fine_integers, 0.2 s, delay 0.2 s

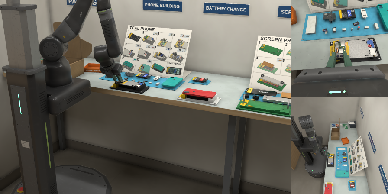R 294 -217 50, 63 -2 -78, -3 -100 0, 23. Camera -1311 -1083 646, 85 37 -36, 40 -92 0
29366,-21699,4967,29499,-359,10477,2286

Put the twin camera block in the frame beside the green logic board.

29394,-21638,4565,29592,-394,10397,1795
